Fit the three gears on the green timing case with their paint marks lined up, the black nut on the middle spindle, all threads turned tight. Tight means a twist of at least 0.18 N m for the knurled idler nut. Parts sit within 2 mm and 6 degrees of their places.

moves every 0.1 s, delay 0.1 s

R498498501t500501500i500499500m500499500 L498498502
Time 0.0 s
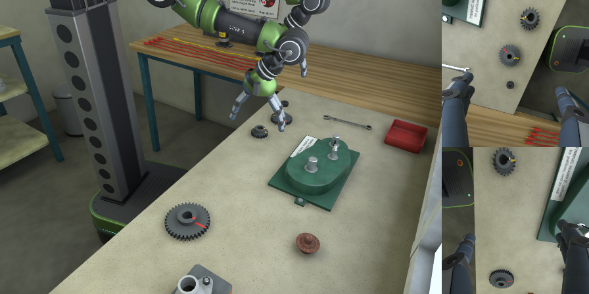C537 R527623444500600500594500467126t500425646i512574647m488574647e467537465 L555612510500600500406500533126t500575645i512426647m488426647e503527550

R498500499500498499500t500509500i500491500m500491500 L501497503500499499500
R496503495500496499500t500512500i500488500m500488500 L505496506499499498500
R493510487499490497500t500511500i500489500m500489500 L514493511498497497500
R490517478498483496500t500510499i500490499m500490499 L523490517497495496500
R482522470497477495500t500511500i500489500m500489500 L535486525497492495500
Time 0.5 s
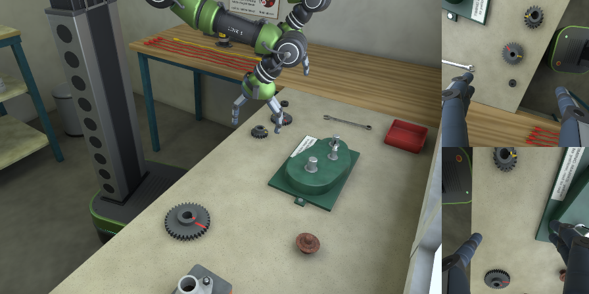C537 R526625441502600500596498474107t500437646i512561647m488561647e466537465 L558611512502600499405502531126t500575645i512426647m488426647e503528551

R473523465497475495500t500511500i500489500m500489500 L545482534496489493500
R459520465497477496500t500512500i500488500m500488500 L551479541496488492500
R448514468498481498500t500511500i500489500m500489500 L552477546496487491500
R439509472498485500500t500500499i500500499m500500499 L551475550496487491500
R435505473499489502500t500508500i500494500m500494500 L549475553496487491500
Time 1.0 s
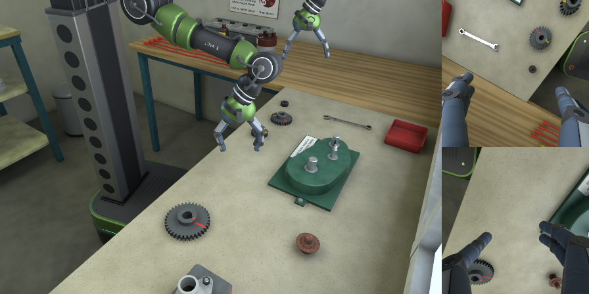C537 R512634426508600499600492506074t500454646i512545647m488545647e454547464 L579603527513599494402514515126t500575645i512426647m488426647e510526560

R433504474499491503500t500504500i500496500m500496500 L547474555497487491500
R433503475500493503500 L545475557498487491500
R433502476500494503500t500506500i500495500m500495500 L542475559498487491500
R432501478500495503500t500516498i500488499m500488499 L540475561498487491500
R431500479500496503500t500506500i500495500m500495500 L537474562498487490500
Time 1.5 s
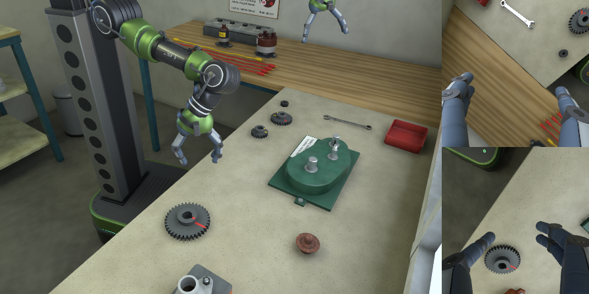C537 R484636415505600500598495518063t500460646i512540647m488540647e432558468 L599593551527596494404526495126t500575645i512426647m488426647e517523573

R431500479500496503500t500496500i500502500m500502500 L533474562499488491500
R432500478499496502500 L527476558499489492500
R431499478499496502500 L521480550500491493500
R431499479 L515484539500493494500
R431498480500498502500 L510488527500495496500
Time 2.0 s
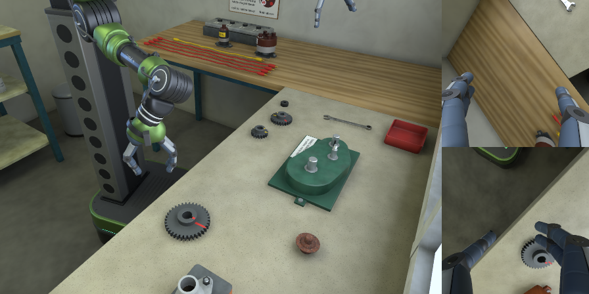C537 R455636406502600500597498524063t500460645i512539647m488539647e417562474 L612583575538592497409537479126t500575645i512426647m488426647e520521585

R435499481500498502500 L505493516
R441499482500497501500 L502496507
R453500485
R466500488499498501500
R479500493
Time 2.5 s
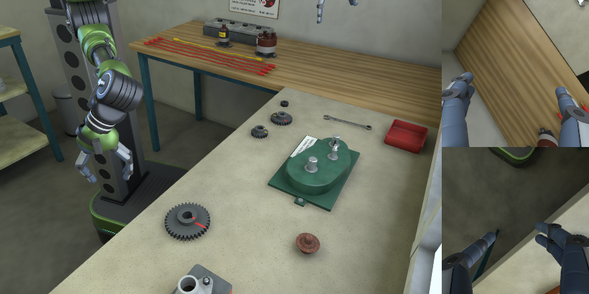C537 R430636398501600501596499528063t500459645i512540647m488540647e409563479 L615581581541591499411539476126t500575645i512426647m488426647e521520589

hold
hold
hold
hold
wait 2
R499500501 L496498501
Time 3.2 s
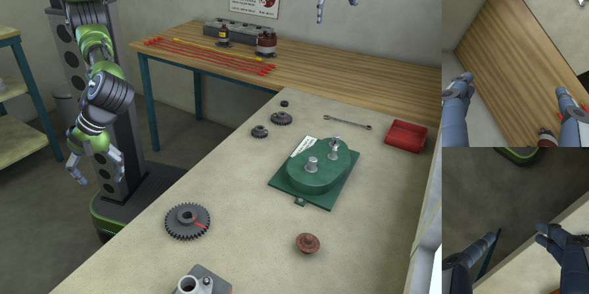C537 R426636397500600500596500528063t500459645i512540647m488540647e408563479 L615581581541591499411539476126t500575645i512426647m488426647e521520589

hold
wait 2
R499499500
hold
hold
B503500500
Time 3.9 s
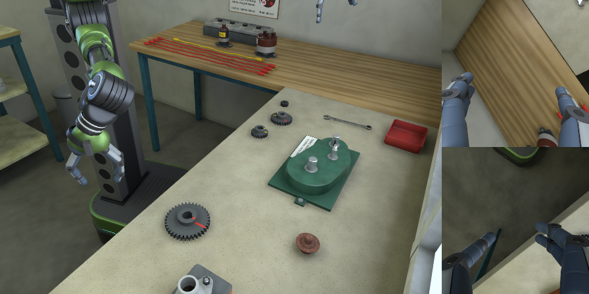C537 R426636397500600500596500528063t500459645i512540647m488540647e408563479 L614581581541591499411539476126t500575645i512426647m488426647e520521589

B509501500
B519501500
B528502500
B536502500
B543503500
